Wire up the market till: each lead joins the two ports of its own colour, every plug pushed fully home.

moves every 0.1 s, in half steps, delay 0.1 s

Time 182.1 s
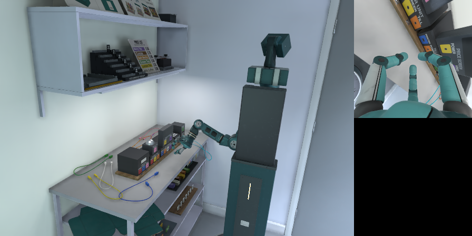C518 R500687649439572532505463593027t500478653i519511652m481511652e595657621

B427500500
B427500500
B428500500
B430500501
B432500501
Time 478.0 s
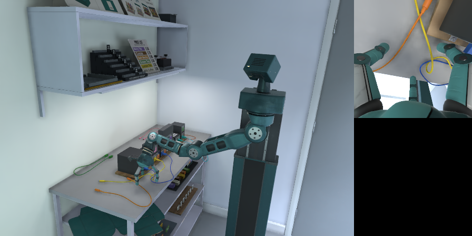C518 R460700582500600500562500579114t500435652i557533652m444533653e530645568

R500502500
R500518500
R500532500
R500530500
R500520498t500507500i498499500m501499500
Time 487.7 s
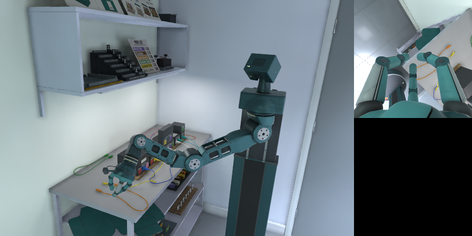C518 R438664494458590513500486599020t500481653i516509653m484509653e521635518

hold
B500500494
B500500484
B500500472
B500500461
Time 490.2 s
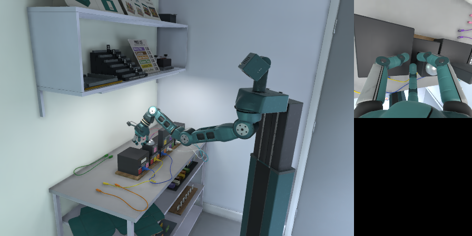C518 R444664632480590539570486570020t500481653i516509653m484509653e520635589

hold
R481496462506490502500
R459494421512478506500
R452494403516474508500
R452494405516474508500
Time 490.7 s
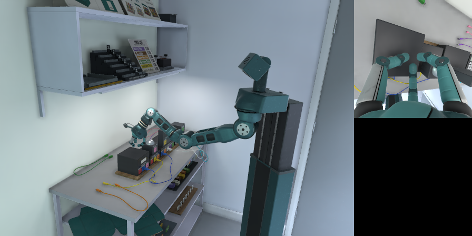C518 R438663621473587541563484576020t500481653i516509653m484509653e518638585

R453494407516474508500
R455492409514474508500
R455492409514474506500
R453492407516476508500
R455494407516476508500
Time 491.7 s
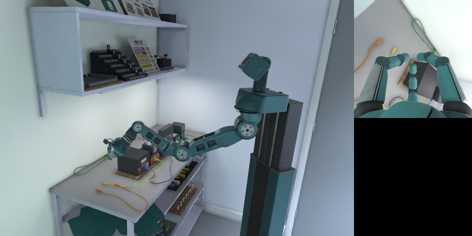C518 R413659570440567543526465590020t500481653i516509653m484509653e512642556

R475496446508484504500
hold
hold
hold
hold
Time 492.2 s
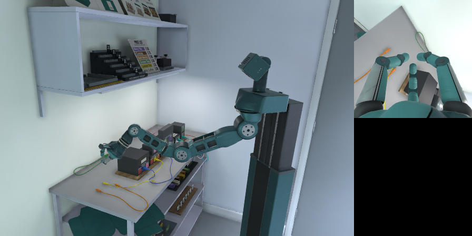C518 R408658560434563540518461590020t500481653i516509653m484509653e510640550

R500500498
R500502498
R500512500e500514500
R502524502e500528500
R500536500e500538500
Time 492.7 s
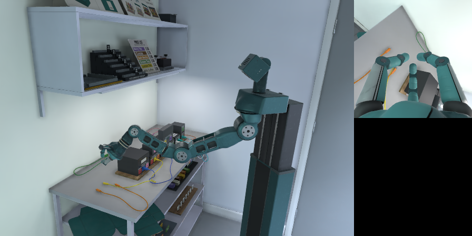C518 R408660560434563540518461590020t500481653i516509653m484509653e510642550

R498544500e502544500
R500554498e502550500
R500554500e504550500
R500550500e502548500
R500544500e502546500
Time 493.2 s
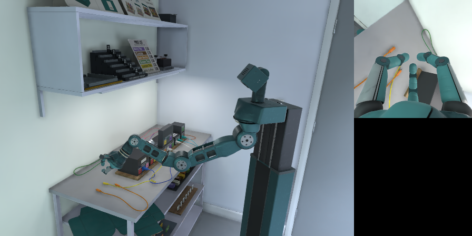C518 R408674560434563540518461590020t500481653i516509653m484509653e510654550

R500544500e502546500
R500544500e500544500
R500544500e502546500
R500544500e502546500
R502544500e502546500
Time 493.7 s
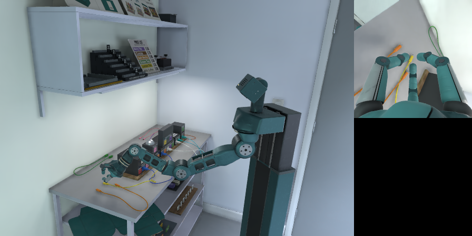C518 R408686560434563540518461590020t500481653i516509653m484509653e510666550

R500542500e502544500
R500540500e500542500
R500536500e500540500
R500526500e498534500
R500512500
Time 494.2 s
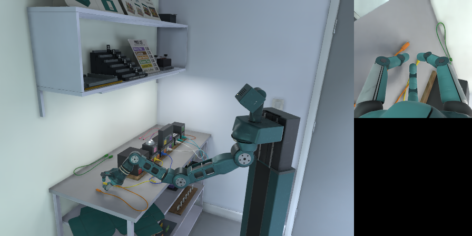C518 R408697560434563540518461590020t500481653i516509653m484509653e510678551

hold
hold
hold
hold
R486508498
R472514498
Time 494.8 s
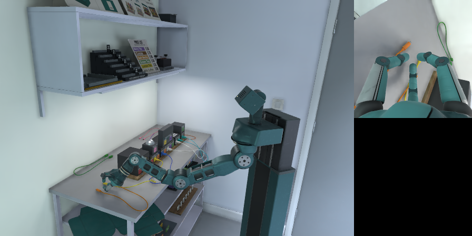C518 R408698560434563540518461590020t500481653i516509653m484509653e510679550

R468516495
R468518495498500500500
R472520496
R478522498
R488520498500498500500
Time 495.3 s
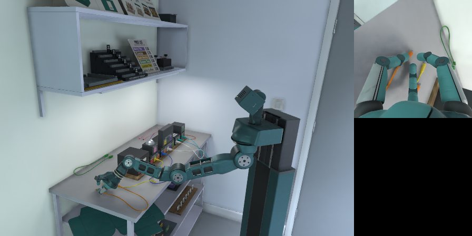C518 R399703559434564540518462591020t500481653i516509653m484509653e506669550

R496514500
hold
hold
R500506502500498498500
R502506504500496498500t500502501i497498500m503498500
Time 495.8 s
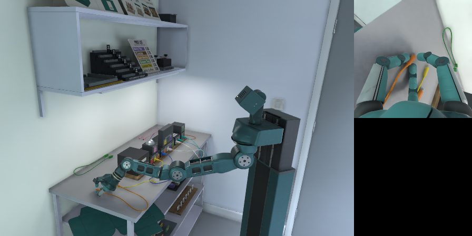C518 R398705559434563540518462591020t500482652i516509653m484509653e505668550

Rt500504501i495497500m505497500
R502508502500498500500t500504500
R500506500t500502499i496498498m504498498
Rt500505497i494496496m507496495
Rt500507496i492495495m510494494
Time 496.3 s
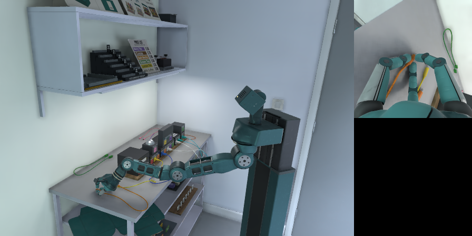C518 R399705559433563538516462591011t500486652i512507652m488507653e506669551

hold
hold
R502504500
hold
hold
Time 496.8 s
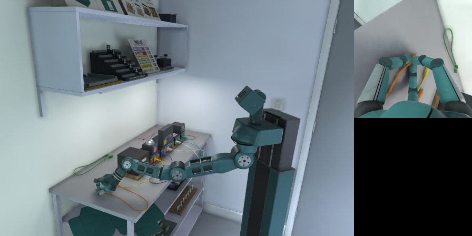C518 R399706559433563538516462591003t500488651i504502648m489506652e506669551

R502504500
hold
hold
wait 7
R500498500
R500492500
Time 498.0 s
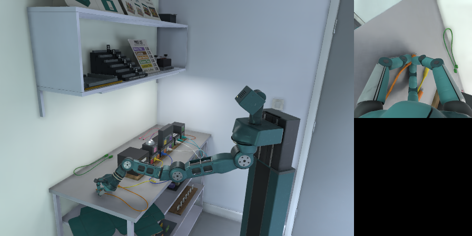C518 R399706559433563538516462591003t500488651i504502648m489506652e506670551

R500480500t500504498i501501500m507496496
R500466500t500502499i504502502m504497498
R500454498t500502500i505503503m503498499
R500450498
R500468500t500503499i502501501
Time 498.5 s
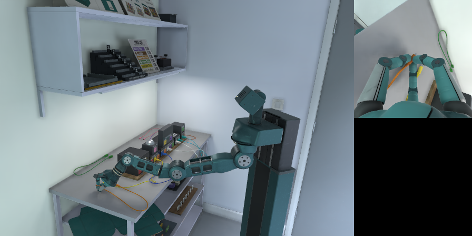C518 R399698559433564538515462591007t500486652i508505650m488507652e505668551

R500488500
hold
hold
R500498500
R500488500e500488500
R500476500e500474500
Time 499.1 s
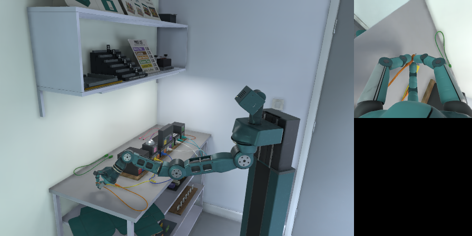C518 R399695559433564538515462591008t500487652i509505650m488507653e505666551

R500464500e500462500
R502456500e500456500
R500444500e498450500
R500448500e498452500
R500454500e500454500
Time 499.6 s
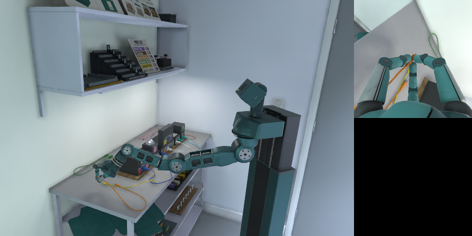C518 R399684559433564538515462591008t500487652i509505650m488507653e504655551

R500456500e500456500
R500458500e500458500
R502460500e500458500
R502456500e500456500
R500456500e500454500
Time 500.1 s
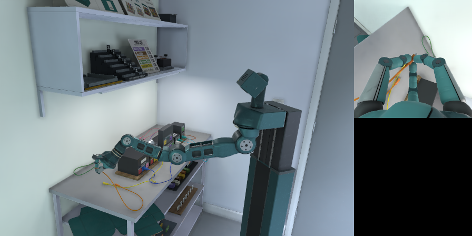C518 R399671559433564538515462591008t500487652i509505650m488507653e504643551

R500454500e500454500
R500456500e500454500
R500456500e500456500
R500462500e500458500
R500470500e502464500
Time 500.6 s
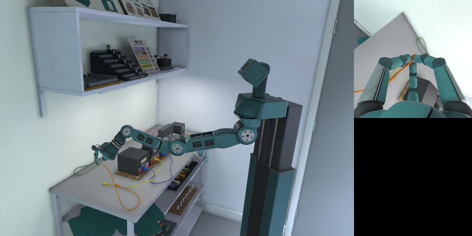C518 R399659559433564538515462591008t500487652i509505650m488507653e504631551

R500484500e500478500
hold
hold
hold
hold
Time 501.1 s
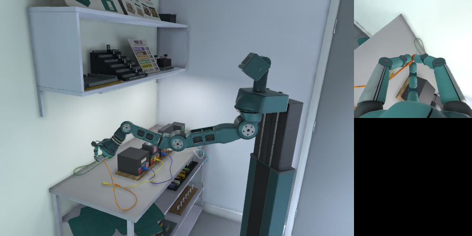C518 R399655559433564538515462591008t500487652i509505650m488507653e505626551

R502498500
R516508504i499500500m504497498
R544528517500500498500m504497498
R566540527500502498500m504496498
R576544531t500504498i498499499m506496497
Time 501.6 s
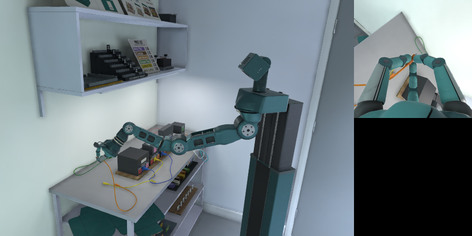C518 R403658561433564538515462591008t500487652i509505650m488507652e507634552

R578544531i497499498m507495496
R580544529t500506497i497498498m507495495
R580544529500502498500i497498498m508494495
R578546529t500507497i497498498m509494495
R578546531m509494495
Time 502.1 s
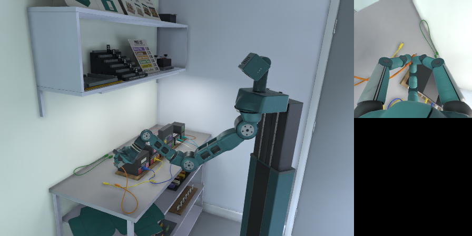C518 R424670569434564538516462591004t500487652i505503648m489506652e522658556

R580544529500502500500i498499499m509494495
R580542529m509494495
R578542527
R566536523500502498500
R534520513t500505498i502501502m506495497
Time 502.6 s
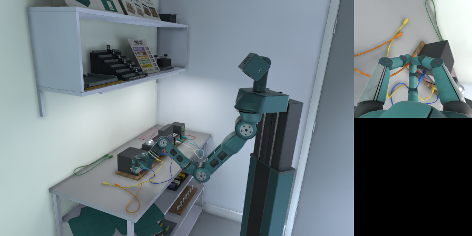C518 R446682577434564539517462591003t500487652i504502647m489506652e541674558

Rt500504498i503502502m505496497
R498500500t500502498i504503502m503497498
Rm503497498
R506508504t500503499i502501501m503497498
R520534518m503497498
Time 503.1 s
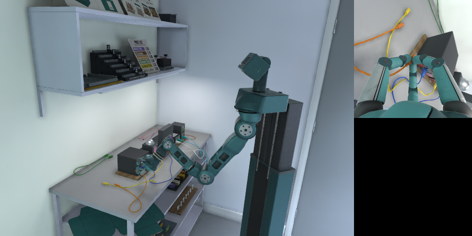C518 R451685579435565539517462591007t500487652i507504649m489507652e545676558

R521554534m503497498
R505552548m503496498
R487542550m503496498
R479538534m503496498
R484534516m503496498
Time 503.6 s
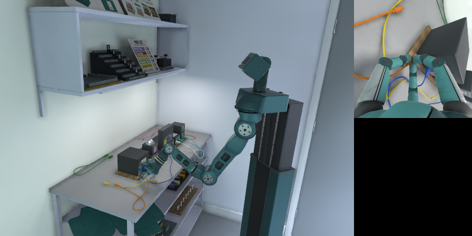C518 R452696588435565539517462591007t500487652i508505650m488507652e550679561

R492524504m503496498
R498514500t500502499m502498499
R500510500500500502500t500501500m500499500
R500510500t500499500i501500500m499500500
R500514500500502500500t500498500i502501500m499501500
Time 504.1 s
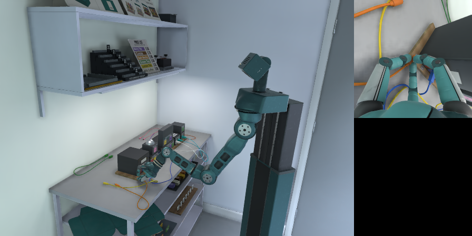C518 R450702590434564540517462591007t500487652i508505650m488507652e550678562

R500512500502504500500t500497500i503502500m498501500
R502510498502504502500i502501500
R504506496504502506500t500503499i500500501m503498499
R504504498506500508500t500507498i494497499m507496497
R504504498506500508500i494496498m507496497
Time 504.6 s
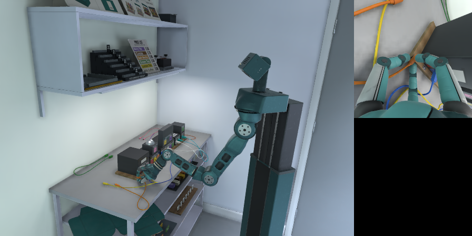C518 R450704590434562542521461590014t500484652i513507651m487508652e552680560

R504504498508500512500t500505498i492496496m506497497
R504506498512500518500t500505497i492495495m507496496
R504504498512500520500t500506497i491495495m508496496
R504502496512500518500t500507497i490495495m509495496
R502502496512500516500m509495495
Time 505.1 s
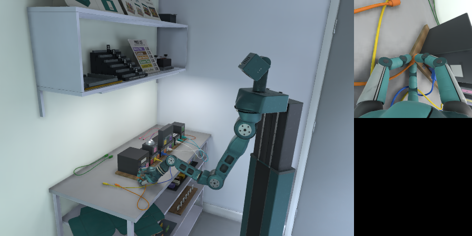C518 R451704590426548547526456586009t500487652i511506651m489506651e559683557

R502502498510500514500t500506497i493496496m507496496
Rt500505498i495497498m506497497
R500496500
R502492498
R506486496
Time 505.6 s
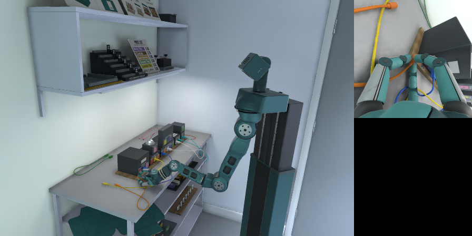C518 R451704590422537550531453583008t500487652i510506651m489506651e564685555

R516482490
R526476482
R536474477
R534480479
R518490488
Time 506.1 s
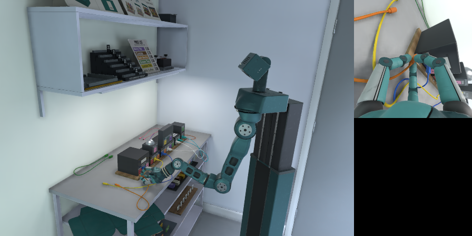C518 R457699586422538550531453583008t500487652i510506651m489506652e568686553

hold
hold
hold
hold
R530478522500506500500t500507497i493496496m509495496
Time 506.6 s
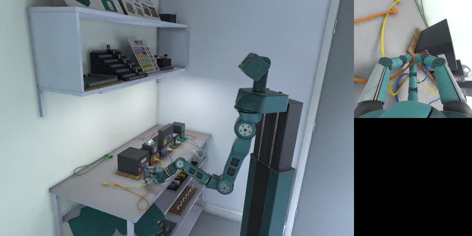C518 R459697584422538550531453583008t500487652i510506651m489506652e570687552

R559456549498510498500t500512494i486492492m515491491
R569458563498514498500t500515491i482490488m519489487
R567470571500514500500t500518490i480488486m521488485
R565484577500514500500t500519489i478487484m524486483
R561492579500516500500t500521487i476486481m526485480
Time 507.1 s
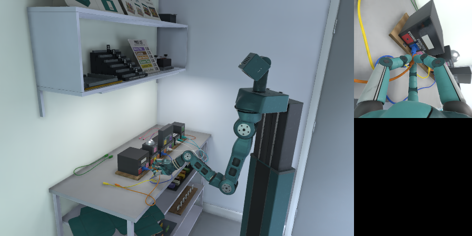C518 R473689597427539556538454580006t500488651i509505651m490506651e576687553

R561498581500516500500
R563502581500514500500t500516491i483490488m520488486
R563504581500514498500t500514492i484491489m519489487
R563504579500516498500
R563504579500516500500
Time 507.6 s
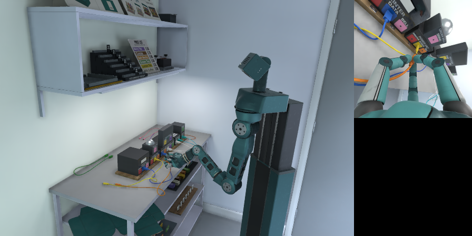C518 R491689620435539565548454575006t500488651i509505651m490506651e579688555

R563502579498516500500
R563502579498516500500
R565504579500514500500
R565504579500514500500
R559504573498514498500
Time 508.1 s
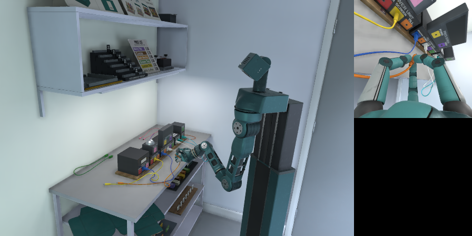C518 R508690642444540573558455568006t500488651i509505651m490506651e580687560

R535502545
R512500514500504500500
hold
hold
hold
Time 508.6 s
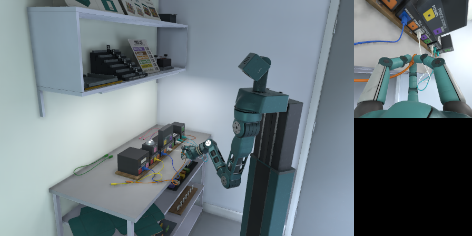C518 R517690652450540576562456564006t500488651i509505651m490506651e580686564

hold
B500500502
B500500510
B500500522
B500500534
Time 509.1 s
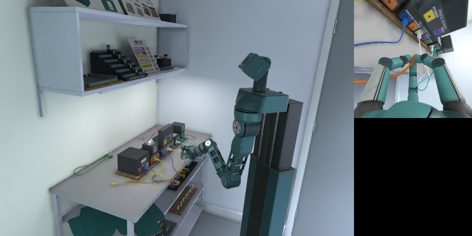C518 R516690651449540576562455565006t500488651i509505651m490506651e580686564

R500500498 B500500544
B500500554
R498500498 B500500562
B500500568
B500500572
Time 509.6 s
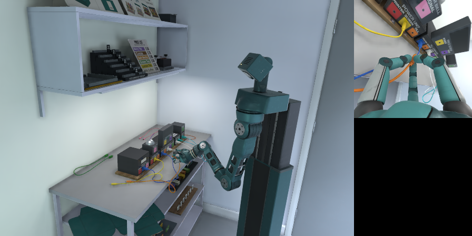C518 R498690631435540564547455576006t500488651i509505651m490506651e579686557

B500500575
B500500577
R500500500500498500500 B500500577
B500500575
B500500571
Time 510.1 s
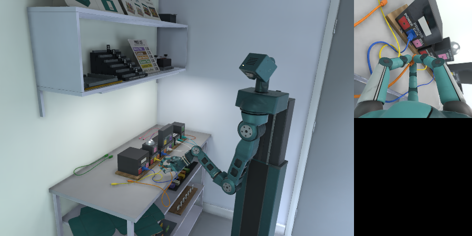C518 R482690600420540544525455586006t500488651i509505651m490506651e579686551

B500500566
B500500559
Rm519488487 B500500550
Rm519488487 B500500541
Rm519488487 B500500530
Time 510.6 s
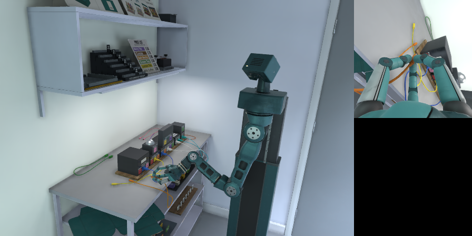C518 R474690567411540522502455589006t500488651i509505651m490506651e581686544

R500500502m519488487 B500500519
Rm519488487 B500500508
R500498502500502500500m519488487 B495500501
Rm519487487 B486500499
R502500504m519487487 B475500499
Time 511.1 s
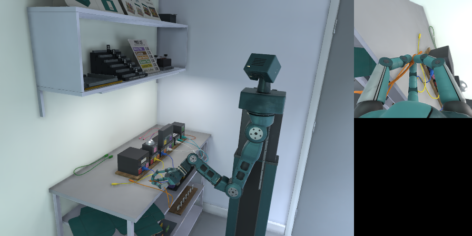C518 R474690561410540519498455589006t500488651i509505651m490506651e581686544

Rm519487487 B465500500
Ri484491490m519487487 B456500500
Rm519487487 B449500500
Rm519487487 B442500500
Ri484491489m519487486 B437500500
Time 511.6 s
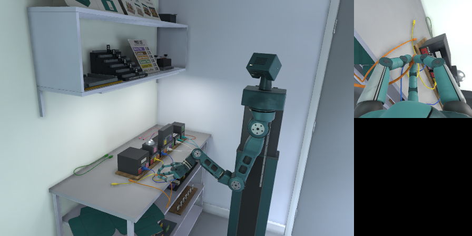C518 R484690583411540519499455589006t500488651i509505651m490506651e592686569

Rm519487486 B435500500
Rm519487486 B434500500
Rm519487486 B435500500
Rm519487486 B438500500
Rm519487486 B442500500
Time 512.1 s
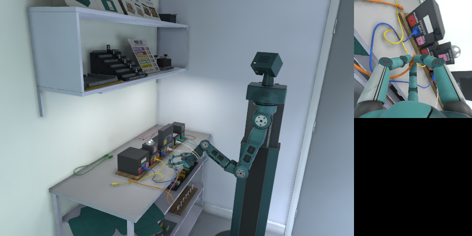C518 R497690613410540519499455590006t500488651i509505651m490506651e604686595

Rm519487486 B448500500
Rm519487486 B455500500
Rm519487486 B464500500
Rm519487486 B473500500
Rm519487486 B484500500
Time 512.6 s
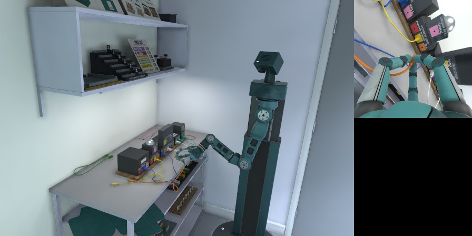C518 R508690640410540519499456590006t500488651i509505651m490506651e616686623

Rm519487486
Rm519487486
Rm519487486
Rm519487486
Rm519487486
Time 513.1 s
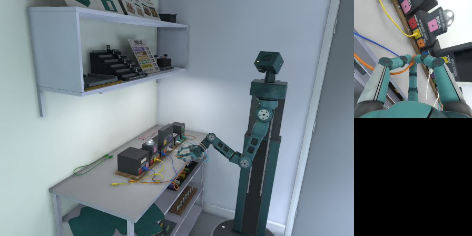C518 R509690641410540519498455589006t500488651i509505651m490506651e616686624

Rm519487486
Rm519487486
R500500498m519487486
Rm519487486
Rt499514493m519487486
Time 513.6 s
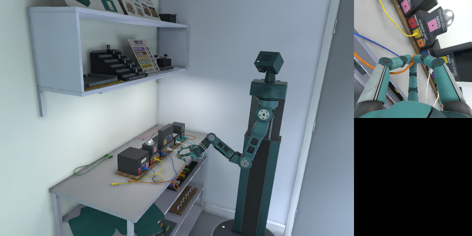C518 R509690642410540519499455589006t500488651i509505651m490506651e616686624

R498498510t499514493m519487486
R485496544498504500500m519487486
R473494578498510500500t499514492i484492489m518487486
R468494594498512500500t499514492m518486486
R466492593498510502500t499514492m518486486
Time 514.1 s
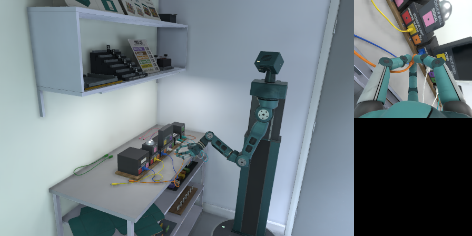C518 R506689651411540521502456590006t500488652i509505651m490506651e612685627

R465498591500510502500m518486487
R463514583500510502500t499514493m518486487
R465546557500508502500t499515491i483491488m519486485
R471566532t499518490i480489486m522484483
R486548512t499520488i478488483m524483480
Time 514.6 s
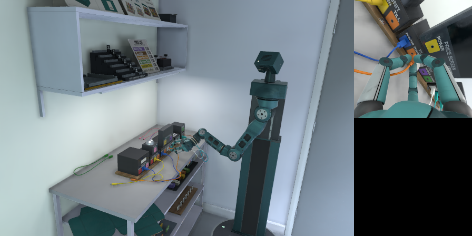C518 R496693673413539529510457590006t500488652i509505651m490506651e602680638

R498516502500502500500t499521488i477487483m526482479
Rt499518490i480489486m522484482
Rt499514493i484492490m518486487
R498500500502500502500t499514493i484492490m518486487
R494502502504498510500t499514493i484492490m518486487
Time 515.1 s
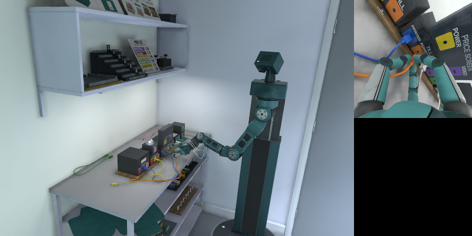C518 R494699675413539530511457590006t500488652i509505651m490506651e601679638

R492502504506496514500t499514492m518486486
R492500506504498510500t499515492m518486486
R494500504t499515492m518486486
R494502502t499514492m518486486
R494504500t500515492i483490489m519489488
